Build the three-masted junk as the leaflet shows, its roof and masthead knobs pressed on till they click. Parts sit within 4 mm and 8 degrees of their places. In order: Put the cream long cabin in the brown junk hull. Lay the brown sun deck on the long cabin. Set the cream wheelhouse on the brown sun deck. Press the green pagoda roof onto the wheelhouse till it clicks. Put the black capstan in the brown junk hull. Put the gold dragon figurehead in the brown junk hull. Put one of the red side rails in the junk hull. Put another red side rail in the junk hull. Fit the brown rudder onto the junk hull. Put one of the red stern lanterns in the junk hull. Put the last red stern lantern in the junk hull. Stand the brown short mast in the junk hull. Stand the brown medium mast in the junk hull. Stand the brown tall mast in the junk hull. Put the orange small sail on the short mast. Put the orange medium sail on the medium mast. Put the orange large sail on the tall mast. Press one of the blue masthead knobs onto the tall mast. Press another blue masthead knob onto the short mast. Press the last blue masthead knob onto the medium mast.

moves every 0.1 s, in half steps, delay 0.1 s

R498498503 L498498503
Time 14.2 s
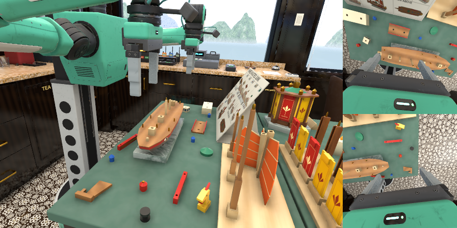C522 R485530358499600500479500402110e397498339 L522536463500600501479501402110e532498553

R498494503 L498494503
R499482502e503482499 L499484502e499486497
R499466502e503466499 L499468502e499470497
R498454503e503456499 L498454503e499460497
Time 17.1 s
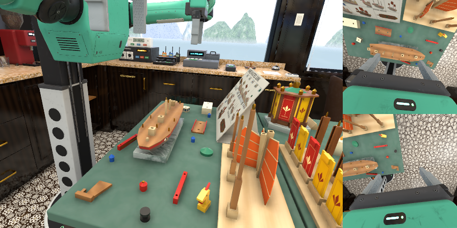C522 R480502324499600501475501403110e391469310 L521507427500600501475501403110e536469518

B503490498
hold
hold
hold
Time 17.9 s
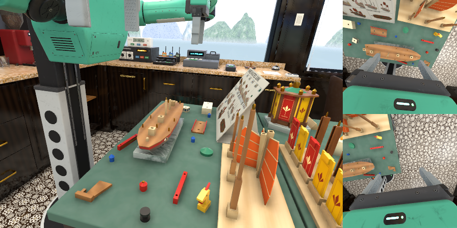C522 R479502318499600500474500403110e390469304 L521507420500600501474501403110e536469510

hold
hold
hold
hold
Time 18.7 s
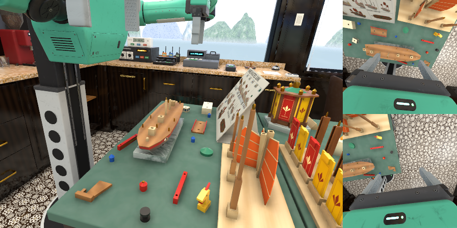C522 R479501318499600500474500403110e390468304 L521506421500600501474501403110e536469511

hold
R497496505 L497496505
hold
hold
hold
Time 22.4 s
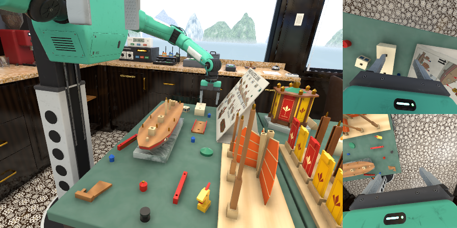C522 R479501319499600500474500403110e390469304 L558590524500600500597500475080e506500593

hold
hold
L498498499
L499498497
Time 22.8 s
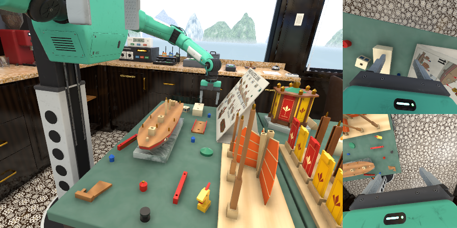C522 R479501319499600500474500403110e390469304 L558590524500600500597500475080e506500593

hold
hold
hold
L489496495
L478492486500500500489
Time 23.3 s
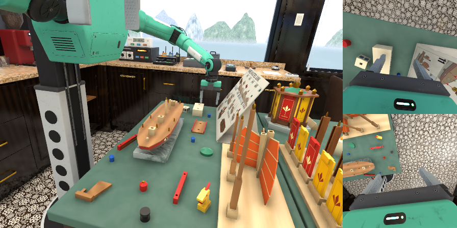C522 R479501319499600500474500403110e390469304 L558590523500600500597500475080e506500592

L460486473
L446484462
L440486456502498501500
L443490460
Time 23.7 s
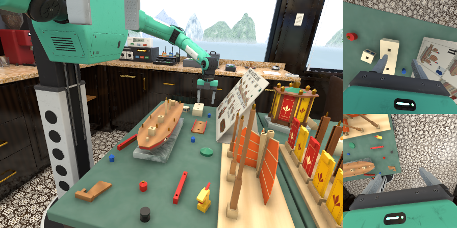C522 R479501319499600500474500403110e390469304 L551588518501600500597499475069e506500593

L458502469
L473514483
L485518493
L494516499
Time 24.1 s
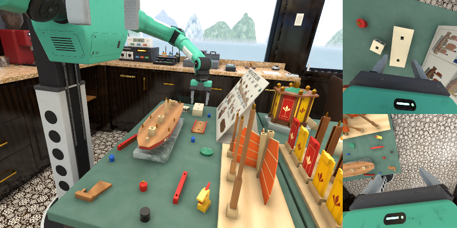C522 R479501319499600500474500403110e390468304 L542588511500600501597500476069e507502591

hold
hold
hold
hold
hold
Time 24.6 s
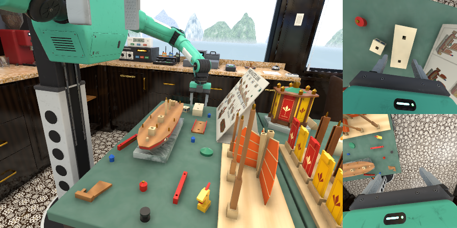C522 R479501319499600500474500403110e390468304 L541590511500600501597500476069e507503590

L501510503e506498494
L500522504501498498500
L501532503
L499540502500500500500
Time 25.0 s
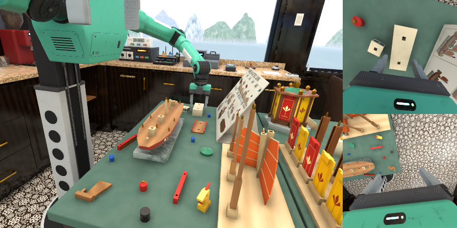C522 R479501319499600500474500403110e390468304 L542594511501600502597500477069e508503590

L499532502
L499518502
L497506501
hold
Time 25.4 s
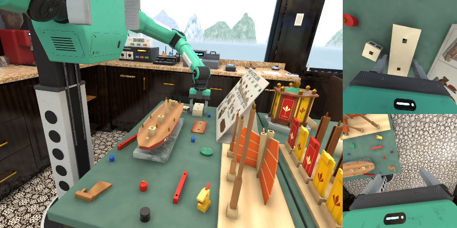C522 R479501319499600500474500403110e390468304 L542600511500600502597500476069e508506588

hold
L499498502500500500460
L499498502500500500460
L500498500500500500460
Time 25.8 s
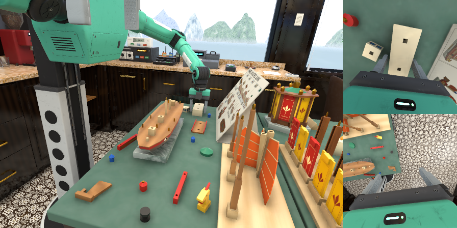C522 R479501319499600500474500403110e390468304 L541600511500600502597500476056e508506588

L500500500500500500490
L499498502500500500490
L499498502500500500490
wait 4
L497488501
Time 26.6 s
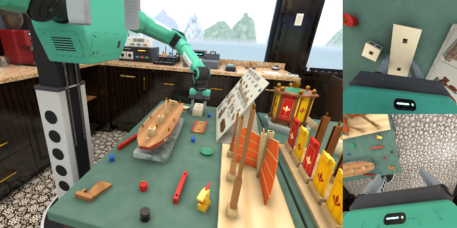C522 R479501319499600500474500403110e390468304 L542600511500600502597500476054e509506588

L497476501
L496454500
L493434493
L480416478
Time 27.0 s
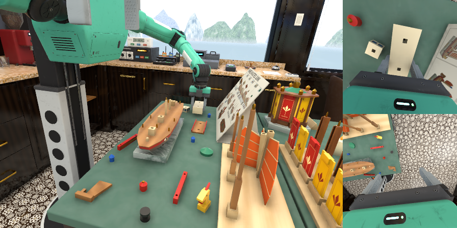C522 R479501319499600500474500403110e390468304 L541595511500600502597500476054e508504589

L471406463
L460408447500500500500
L453414435e532480471
L447422429
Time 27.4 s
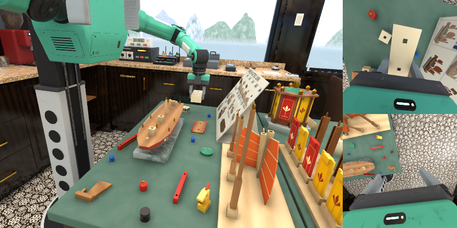C522 R479501319499600500474500403110e390468304 L536576503501600501597500476054e510499589

L444430423
L442438419
L440442418
L439448417
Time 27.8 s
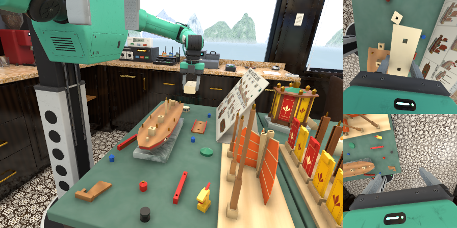C522 R479501319499600500474500403110e390468304 L525561486501600501597500476054e519497578

L436454413498500499500e550496404
L436460410e548496393
L436468410e542498387
L440478418499500502500
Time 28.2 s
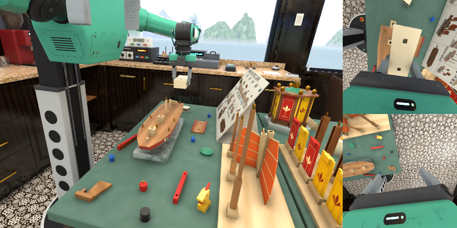C522 R479501319499600500474500403110e390468304 L511551467501600501597499477054e530496558

L447492427
L457508445
L469518462
L484524481
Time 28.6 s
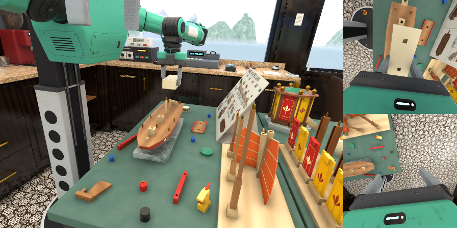C522 R479501319499600500474500403110e390468304 L500549451501600501597499477054e535498537

L493524496
L497520501
L499514502
L499508502
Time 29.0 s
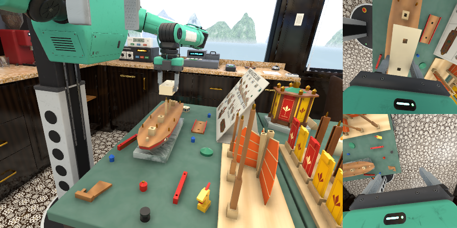C522 R479501319499600500474500403110e390468304 L498554448501600501597499477054e534502533

hold
hold
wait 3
L500498504
hold
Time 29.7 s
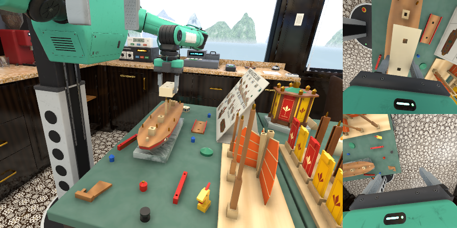C522 R479501319499600500474500403110e390468304 L498556448501600501597499477054e534503533

L498498503
hold
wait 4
L497502505
L493506507
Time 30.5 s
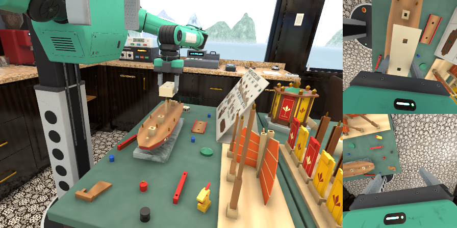C522 R479501319499600500474500403110e390468304 L498556448501600501597499477054e534503534

L493510507498498499500
L497512505
L498514503
L499514502
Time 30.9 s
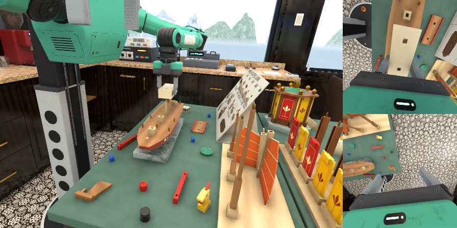C522 R479501319499600500474500403110e390468304 L497558449501600500597499477054e534504534

L499514502
L500514504
L500516504
L498520503
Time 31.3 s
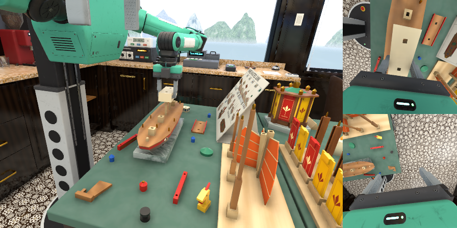C522 R479501319499600500474500403110e390468304 L498562449501600500597499477054e533506535

L498520503
L499518502
L501520503
L498526503
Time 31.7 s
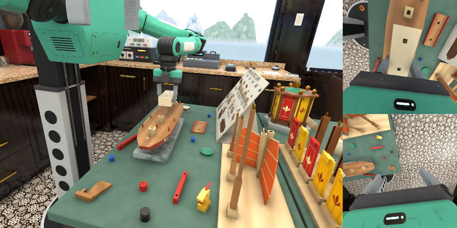C522 R479501319499600500474500403110e390468304 L498566449501600500597499477054e532508535

L498534503500500500500
L498540503
L500536504
L500526504
